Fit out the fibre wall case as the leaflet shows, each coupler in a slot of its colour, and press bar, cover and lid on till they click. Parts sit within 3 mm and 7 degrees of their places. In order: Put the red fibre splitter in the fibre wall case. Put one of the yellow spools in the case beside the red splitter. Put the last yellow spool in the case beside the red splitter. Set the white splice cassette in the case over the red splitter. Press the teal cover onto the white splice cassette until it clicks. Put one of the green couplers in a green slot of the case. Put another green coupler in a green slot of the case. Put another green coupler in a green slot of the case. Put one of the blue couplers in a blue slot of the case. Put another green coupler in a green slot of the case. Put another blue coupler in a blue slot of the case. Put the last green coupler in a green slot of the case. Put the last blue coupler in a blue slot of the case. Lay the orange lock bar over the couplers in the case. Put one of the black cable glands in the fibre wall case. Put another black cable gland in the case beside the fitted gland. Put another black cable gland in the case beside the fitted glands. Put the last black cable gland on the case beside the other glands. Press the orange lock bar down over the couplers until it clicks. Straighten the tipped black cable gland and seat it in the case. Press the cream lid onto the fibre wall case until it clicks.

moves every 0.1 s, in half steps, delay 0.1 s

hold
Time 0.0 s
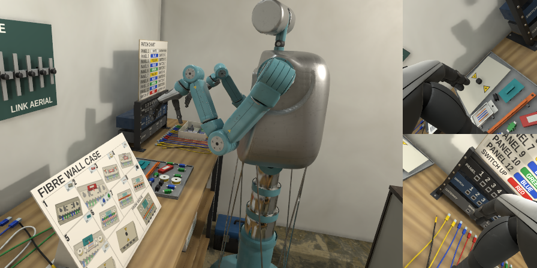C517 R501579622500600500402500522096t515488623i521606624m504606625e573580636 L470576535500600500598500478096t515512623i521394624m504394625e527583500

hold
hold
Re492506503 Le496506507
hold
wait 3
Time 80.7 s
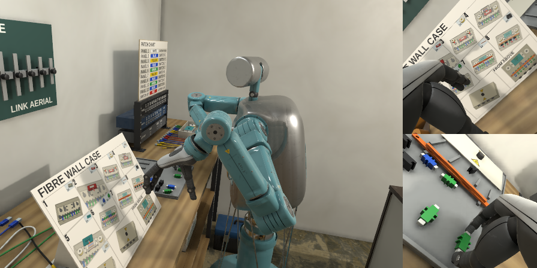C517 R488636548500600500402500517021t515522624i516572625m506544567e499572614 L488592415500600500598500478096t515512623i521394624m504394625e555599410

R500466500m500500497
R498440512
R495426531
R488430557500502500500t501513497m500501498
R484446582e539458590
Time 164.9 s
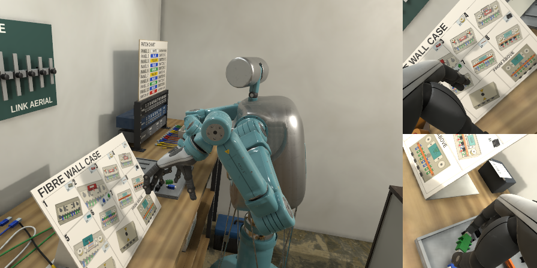C517 R479624503500600500406500466021t515521624i515571625m506544563e498580587 L488592415500600500598500478096t515512623i521394624m504394625e554599410

R506466600e496496595
R504480608e504504601
R503488610e511502605
R505494611e520502608
R507500612e529502608
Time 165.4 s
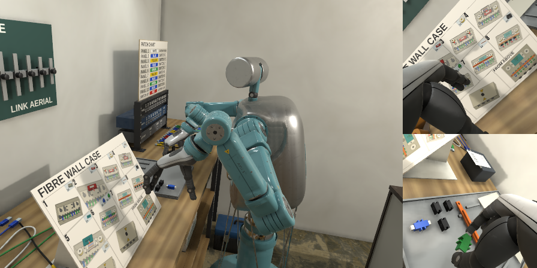C517 R480617530499600499406499466022t515521624i515571625m506545563e500580614 L488592415500600500598500478096t515512623i521394624m504394625e554599410

R505500611
R505502611
R505502611
R506500609503504499500
R508500610503508499500e574492593
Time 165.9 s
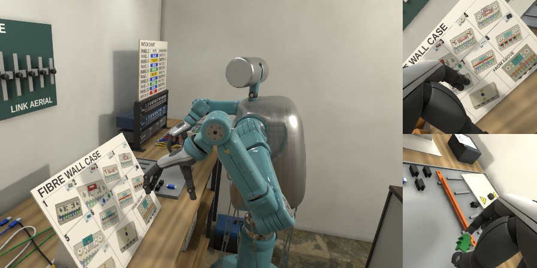C517 R481617559500600500406499466022t515521624i515571625m506545563e513581642 L488592415500600500598500478096t515512623i521394624m504394625e554599410

R509500608500512500500e581490587
R511502609500514500500e589490580
R512502610501514498500
R513498608501512498500
R516500608501512498500
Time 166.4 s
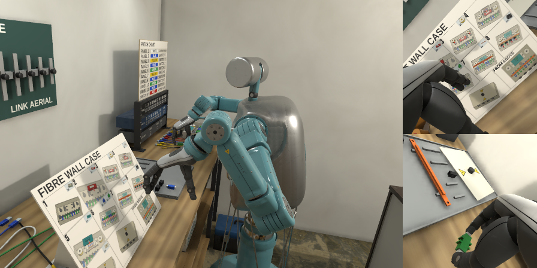C517 R484617588500600500403500476022t515521624i515571625m506545563e537579663 L488592415500600500598500478096t515512623i521394624m504394625e554599410

R516500608500514500500
R518500609502514501500
R520500609502514501500
R520500608501514498500
R522500609501512498500
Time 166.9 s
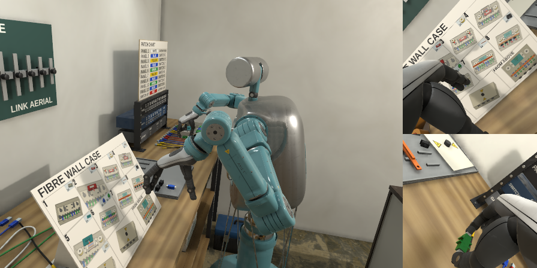C517 R488617613499600500401499487022t515521624i515571625m506545563e561575671 L488592415500600500598500478096t515512623i521394624m504394625e554599410

R523500607500512500500
R525500608502514501500
R526500606502514501500
R526500606500514500500
R525502608500514500500
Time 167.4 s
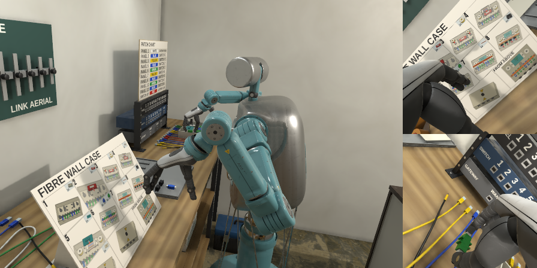C517 R494617641500600501400500499022t515521624i515571625m506545563e585569671 L488592415500600500598500478096t515512623i521394624m504394625e554599410

R525504608500512500500e547492488
R526506606501512498500t500513498
R525508603502514501500
R524514596503512499500
R519520584500510500500
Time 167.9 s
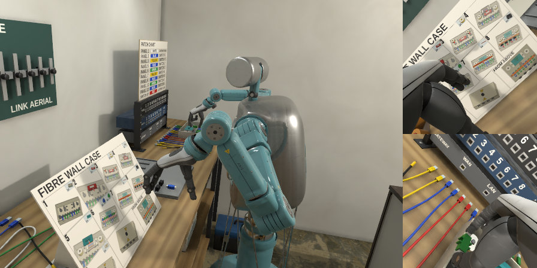C517 R500618669500600501401500511022t515521624i515571625m506545563e597566668 L488592415500600500598500478096t515512623i521394624m504394625e554599410

R514526564500508500500
R509534539502508501500
R506528519
R501514507
R501504503
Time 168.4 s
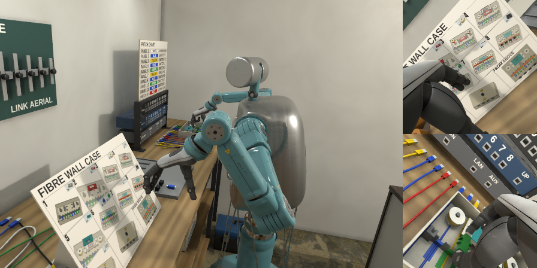C517 R504625684499600501402499517022t514521624i515571625m506545563e598565668 L488592415500600500598500478096t515512623i521394624m504394625e554599410

hold
hold
R500512500498502499500
R500524500496502498500
R498530499495502497500
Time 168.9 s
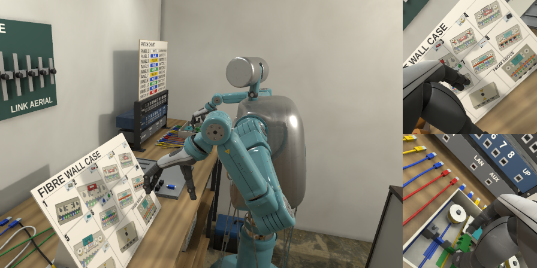C517 R504627684500600500402500518022t514521624i515571625m506545563e598565668 L488592415500600500598500478096t515512623i521394624m504394625e554599410

R498530499
R500528500
R502522501
R500512500
hold
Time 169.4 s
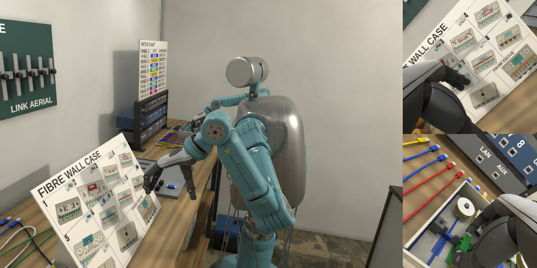C517 R504634684501600499402501519022t514521624i515571625m506545563e596566669 L488592415500600500598500478096t515512623i521394624m504394625e554599410

hold
Rt501510498i502490498
Rt500503500i500497500
Rt500499500i500501500
Rt500499500i500501500
Rt500498500i500502500
Rt500498500i500502500
Rt500497500i500503500
Rm500499502
Rm500499506
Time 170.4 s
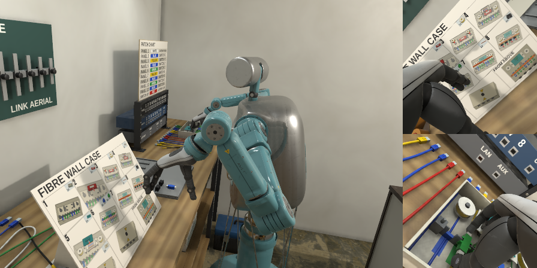C517 R504634684501600499402501519028t514517624i515575625m506545563e596566669 L488592415500600500598500478096t515512623i521394624m504394625e554599410

Rt501500500m500499508
R500498500t501498500i500502500m500499507
R500480500m500500505
R500458500t500504500i500497500m500501504
R499438493t500510500i500490500
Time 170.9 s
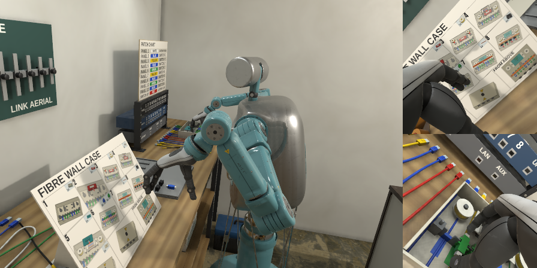C517 R504630684501600499402501519029t515516625i515577625m506543573e596566668 L488592415500600500598500478096t515512623i521394624m504394625e554599410

R497430480500502500500t500504500i500497500m500500501
R491440452t500508499i501493499m500500498
R487460426500504500500t500503500i500496500m500500501e500504500
R485480408t500504500m500500501
R484494401500504500500i500498500m500500501
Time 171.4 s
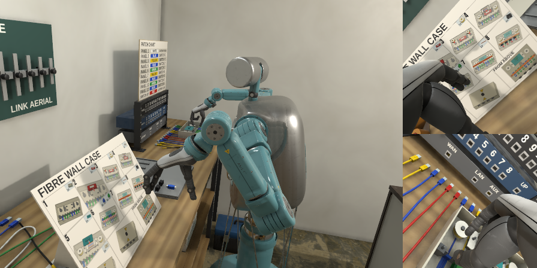C517 R502617670501600499402501521015t515525624i515568625m506543574e597565668 L488592415500600500598500478096t515512623i521394624m504394625e554599410

R484500401t501508498i501492498m500500498
R484500406498502499500t500501500i500498500m500501500
R485500416498502499500t500505499i500495499m500500499
R488500428t499497501i499503501m500500501
R489500443500502500500
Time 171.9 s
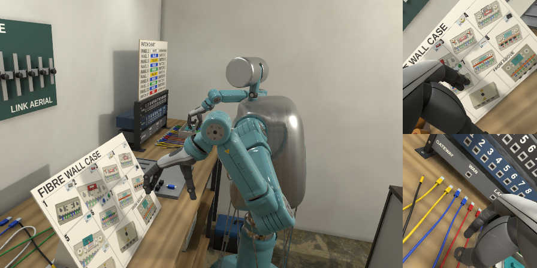C517 R498617648501600499403501523008t515530624i515563625m506544573e591567670 L488592415500600500598500478096t515512623i521394624m504394625e554599410

R492500455
R495500475
R500500491i500501500
hold
hold
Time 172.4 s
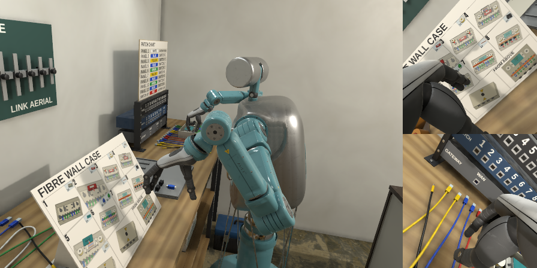C517 R497617641501600499403501524013t515527624i515566625m506544574e584569671 L488592415500600500598500478096t515512623i521394624m504394625e554599410

hold
B500502505
B499509519
B498517536
B497522549
B497524552
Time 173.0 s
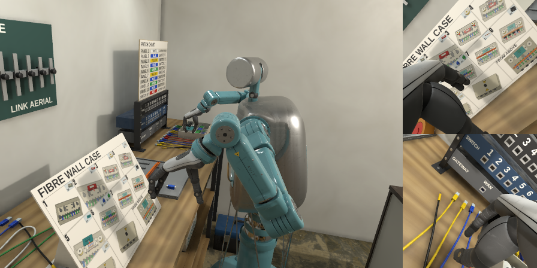C517 R488617629501600499401501517013t515527624i515567625m506544574e571569665 L496592403500600500599500486096t515512623i521394624m504394625e566599401

B497521546
B498514531
B499505513
hold
hold
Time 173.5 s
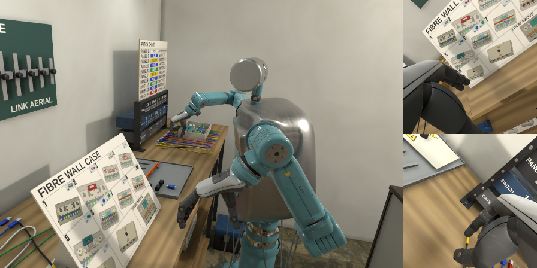C517 R477617608501600499400501505013t515527624i515567625m506544574e557569656 L512592386500600500600500498096t515512623i521394624m504394625e578599394

hold
hold
hold
R499500497
R494500477
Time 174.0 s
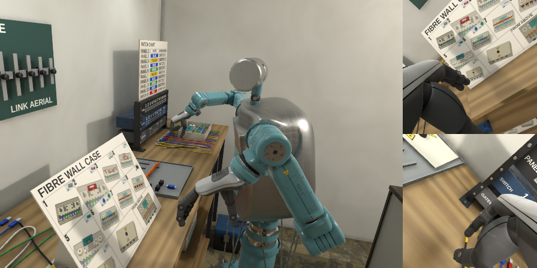C517 R477617609501600499400501505013t515527624i515567625m506544574e557569656 L512592387500600500600500497096t515512623i521394624m504394625e578599394

R486500454500502500500
R478500430
R473500414500502500500
R470500401502504501500
R471500395
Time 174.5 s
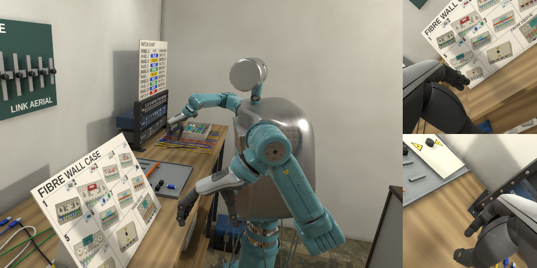C517 R473617596501600499400501506013t515527624i515567625m506544574e541574654 L512592386500600500600500498096t515512623i521394624m504394625e578599394

R475500392500504500500e374526434
R480502392500504500500e384518424
R485500391e393516415
R490500389500504500500e402514403
R497500388500504500500e411508397
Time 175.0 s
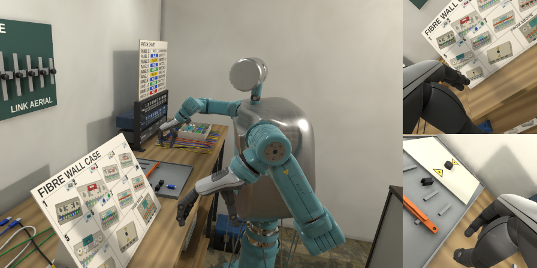C517 R467617565501600499400501510013t515527624i515567625m506544574e505582631 L512592386500600500600500498096t515512623i521394624m504394625e578599394

R502500388e422482398
R513500389499502502500e432456397
R521500391499504502500e443440393
R529500393500504500500e455434388
R534502396500504500500e467430386
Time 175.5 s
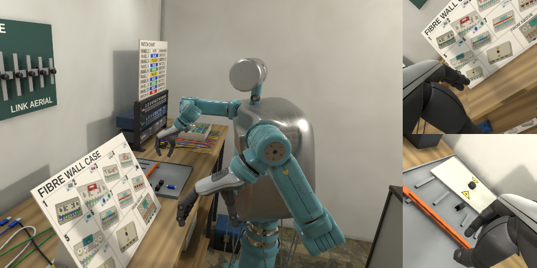C517 R470617536500600500401500513013t515527624i515567625m506544574e488571603 L512592386500600500600500498096t515512623i521394624m504394625e578599394

R538506398e479440381
R536512401500502500500e489452386
R532522413500502500500e496484399
R527530431500502500500
R519538456500502500500e500540448
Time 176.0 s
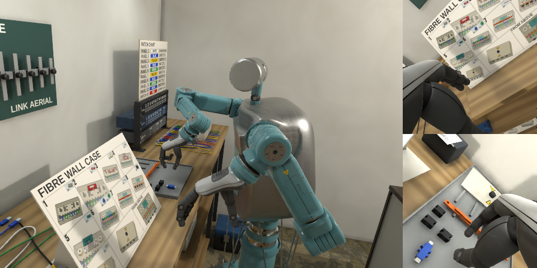C517 R478620513500600501401500516013t515527624i515567625m506544574e485561579 L512592386500600500600500498096t515512623i521394624m504394625e578599394

R508538477e500550475
R503526490e499536493
R501510498
hold
hold
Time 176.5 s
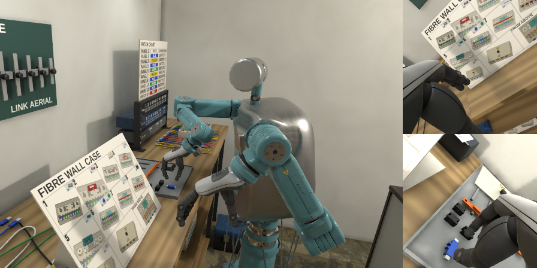C517 R481627506500600501401500517013t515527624i515567625m506544574e485570571 L512592386500600500600500498096t515512623i521394624m504394625e578599394

hold
R500516500e500524504
R500532500498502499500e501546503
R499538502e503548504
R499530502e504536502
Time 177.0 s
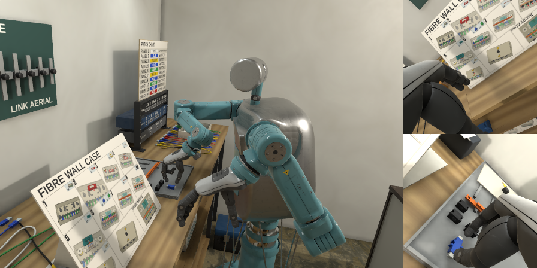C517 R481632506501600500402501518013t515527624i515567625m506544574e485577572 L512592386500600500600500498096t515512623i521394624m504394625e578599394

R500516500e502520501
hold
hold
Rt500504500i500498500
Rt500506500i500496500
Ri500501500
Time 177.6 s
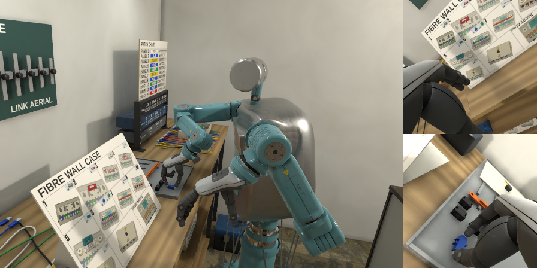C517 R481634506500600500402500518013t515527625i515566625m506544574e485579572 L512592386500600500600500498096t515512623i521394624m504394625e578599394

Rt500502499i500498499
Rt501506498i501494498m500500499
Rt501507498i501492498m500500497
hold
Rm500500497
Rm500500497
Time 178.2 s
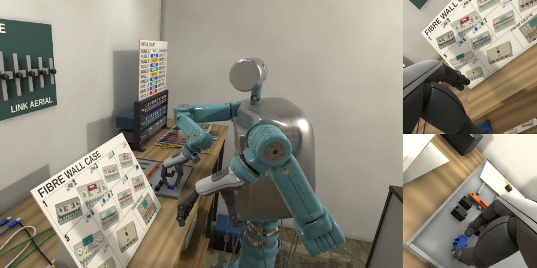C517 R481634506500600500402500518011t515529624i515567625m506544571e485579572 L512592386500600500600500498096t515512623i521394624m504394625e578599394

hold
Rm500500497
hold
R499502506500504500500m500500497
R498502517500514500500
R495502527500522500500e501500507
R493502530500524500500m500501498e498486508
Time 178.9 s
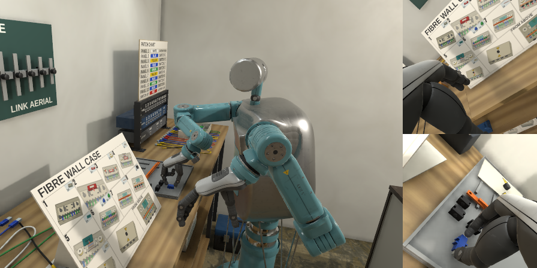C517 R480634508500600500402500522011t515529625i515566625m507544566e485580573 L512592386500600500600500498096t515512623i521394624m504394625e578599394

R493502530502524501500e497474505
R493502530503524499500e496472503
R495500522501518498500t500506499i501494499m500500501e498472504
R498498512500510500500t500501499i500498499m500501503e498476504
Rt500495500i500503500m500500505e499482497
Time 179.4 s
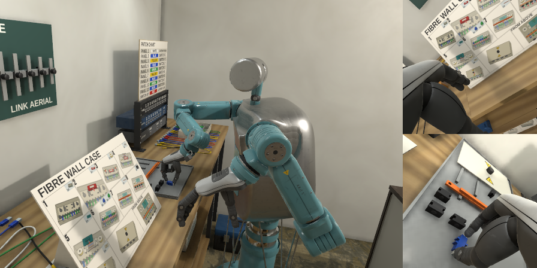C517 R479634515500600500409500541012t515529625i515566625m507545564e485574574 L512592386500600500600500498096t515512623i521394624m504394625e578599394

R500498500t500488500i500510500m500499508
Rt500486500i500513500
Rt500490500i500509500m500499504
Rm500500502
hold
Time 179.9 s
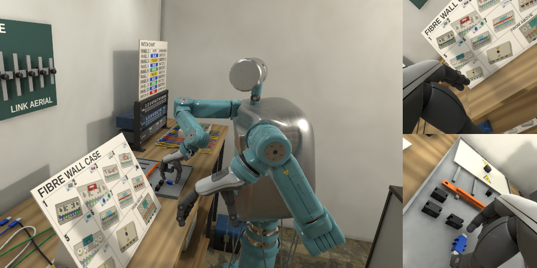C517 R479634516500600500409500542031t515515624i515578625m507543573e485572574 L512592386500600500600500498096t515512623i521394624m504394625e578599394

hold
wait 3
R500512500500502500500
R500520500t500504500i500497500
R500516500500502500500t500507500i500495500
hold
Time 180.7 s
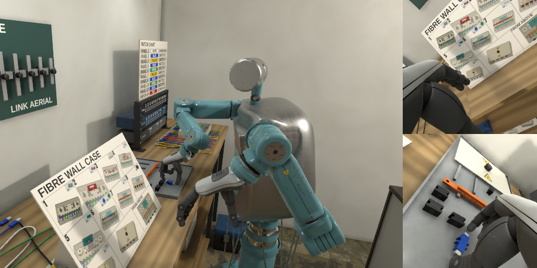C517 R479636516500600500410500543029t515516625i515577625m507544574e485573573 L512592386500600500600500498096t515512623i521394624m504394625e578599394

Rt500505500i500495500
Rt500504500i500496500
Rt500501500i500499500
Rt500505499i500497500
Rt501510498i501492499m500500497
Rt501514497i502488497
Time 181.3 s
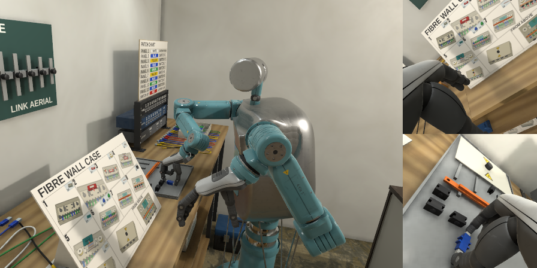C517 R479636516500600500410500544022t515521624i515573625m507544574e485573573 L512592386500600500600500498096t515512623i521394624m504394625e578599394

Rt501512497i502488497m500500497
Rt501513497i502486497m500500497
Ri501487498m500500497
Rm500500497
Rm500500497
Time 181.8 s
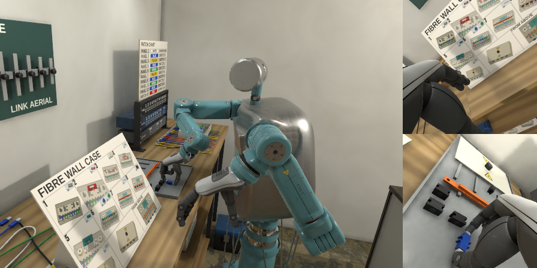C517 R479636516500600500410500544021t515522624i516572625m507544569e485574573 L512592386500600500600500498096t515512623i521394624m504394625e578599394

R500488500
R499464502m500500497e500460500
R497442514e501420512
R493428535500498500500e504408536
R489434564500496500500m500501498e507432569
